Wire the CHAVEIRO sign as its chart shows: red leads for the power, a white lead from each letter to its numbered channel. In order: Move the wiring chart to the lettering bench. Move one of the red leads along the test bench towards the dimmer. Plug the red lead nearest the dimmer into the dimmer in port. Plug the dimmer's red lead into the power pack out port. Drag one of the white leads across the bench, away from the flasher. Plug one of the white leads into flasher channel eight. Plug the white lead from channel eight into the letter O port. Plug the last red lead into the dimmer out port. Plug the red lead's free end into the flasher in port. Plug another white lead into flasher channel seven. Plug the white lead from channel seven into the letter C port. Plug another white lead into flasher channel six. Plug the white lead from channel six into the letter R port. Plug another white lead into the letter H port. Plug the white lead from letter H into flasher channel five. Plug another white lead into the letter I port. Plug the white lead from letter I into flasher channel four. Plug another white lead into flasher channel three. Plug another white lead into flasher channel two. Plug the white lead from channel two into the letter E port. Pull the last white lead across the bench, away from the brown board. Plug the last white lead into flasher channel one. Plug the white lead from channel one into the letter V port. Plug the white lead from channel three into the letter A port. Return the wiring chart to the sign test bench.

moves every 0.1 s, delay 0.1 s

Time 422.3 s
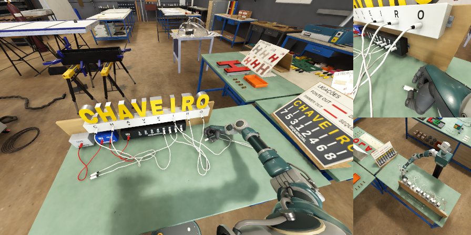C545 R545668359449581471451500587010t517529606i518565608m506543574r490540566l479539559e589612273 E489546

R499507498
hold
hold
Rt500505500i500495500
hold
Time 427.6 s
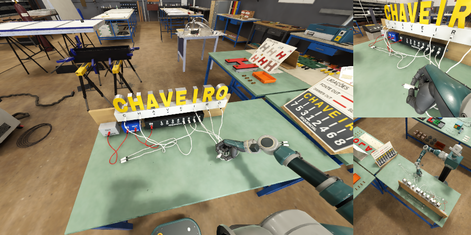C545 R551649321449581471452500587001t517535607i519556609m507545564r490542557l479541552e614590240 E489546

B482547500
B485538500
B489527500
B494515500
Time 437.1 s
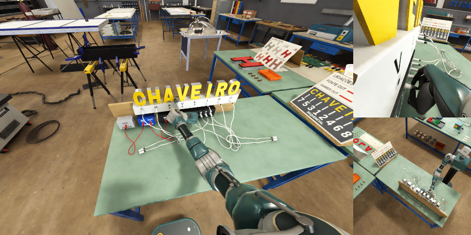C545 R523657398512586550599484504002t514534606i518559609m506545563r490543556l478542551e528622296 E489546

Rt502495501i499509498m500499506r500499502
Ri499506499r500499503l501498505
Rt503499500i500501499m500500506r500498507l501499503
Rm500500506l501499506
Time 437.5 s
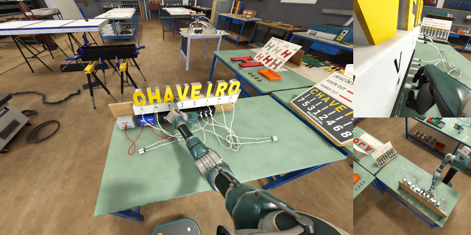C545 R523657397512586550599484504011t516529607i517567608m506544568r490542559l478540554e528622296 E489546

hold
R499499498r500500502l501499504
Rr500500502l500500502
R500497496m500500501
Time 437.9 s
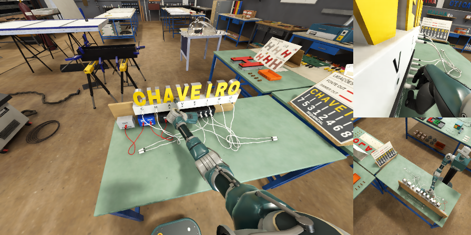C545 R523657397512586550599484504011t517529606i517565608m506544573r490540565l479539559e528622296 E489546

R499488488
R500478479
R500473472e514511488
R502472469
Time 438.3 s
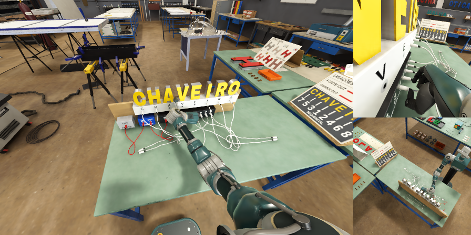C545 R523651391512586550599485503010t517529606i517565608m506543574r490540566l478539559e530624293 E489546

R503473466
R504474464500500499500
R504476463
R504478462
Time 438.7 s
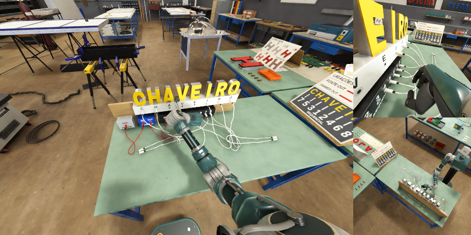C545 R525639377512585551599484504010t517529606i517565608m506543574r490540566l478539559e536629286 E489546

R505481463e514507486
R505485466e512506487
R503491479e506504491
R501497492
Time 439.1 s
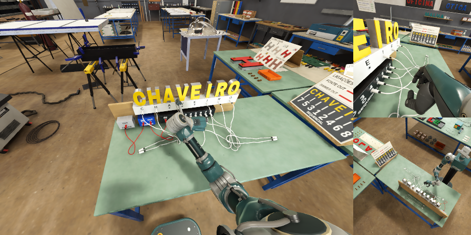C545 R526632363511585551599485504010t517529606i517565608m506543574r490540566l478539559e541633280 E489546

hold
hold
hold
hold
B500502500
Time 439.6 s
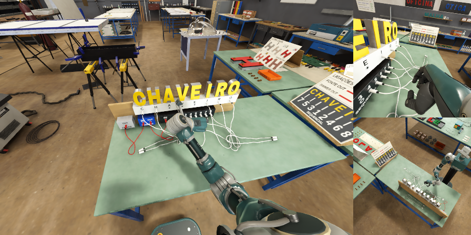C545 R527632362512586550599484503010t517529606i517565608m506543574r490540566l478539559e542633279 E489546

B500509500
B500520500
B500531500
B500540500
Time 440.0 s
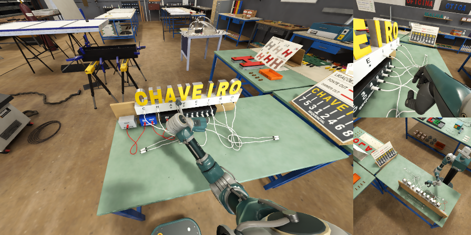C545 R526632362512586550599485503010t517529606i517565608m506543574r490540566l478539559e542633279 E489546

B500548499
B500555499
B500561499
B500564500
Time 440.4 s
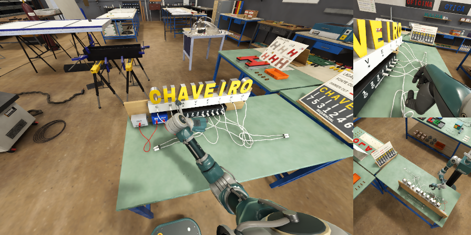C545 R526632362512586550599484503010t517529606i517565608m506543574r490540566l478539559e544633279 E489546

B500566500
R500499499 B500566500
B500565499
B500562499
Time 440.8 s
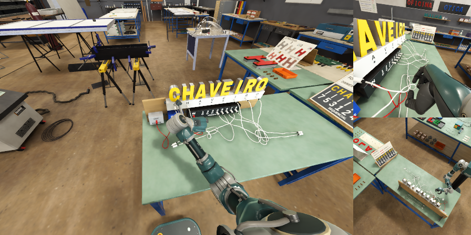C545 R527632362512586550599484503010t517529606i517565608m506543574r490540566l478539559e545633280 E489546

B500557499
B500551500
B500544500
B500535500
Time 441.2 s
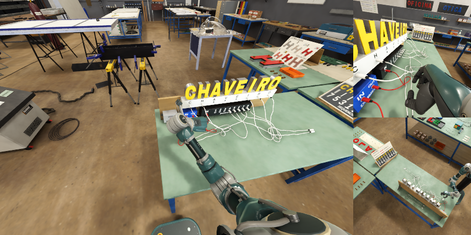C545 R527632362512586550599484503010t517529606i517565608m506543574r490540566l478539559e545633279 E489546

B500525499
B500514499
hold
hold
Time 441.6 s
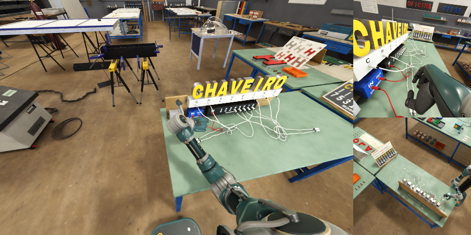C545 R527632362512586550599484503010t517529606i517565608m506543574r490540566l478539559e543633279 E489546

hold
hold
hold
R501499492497496501500
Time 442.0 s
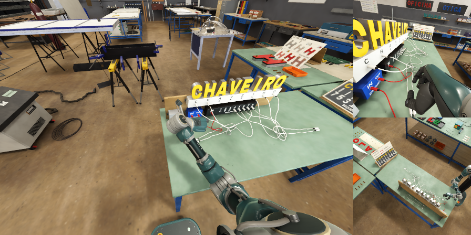C545 R527632362512586550599484503010t517529606i517565608m506543574r490540566l478539559e542633279 E489546

R506501486493492503500e508505489
R509508481491490504500e507508480
R508517478490489504500e503511472
R508527478489488503500e508511469
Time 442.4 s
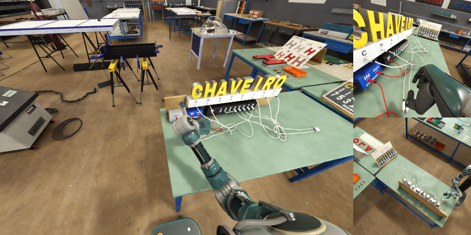C545 R529635356502591542598490516010t517529606i517565608m506543574r490540566l478539559e544636274 E489546

R508533480489488502500
R508537484490490502500
R505539488492492501500
R502536494495494501500
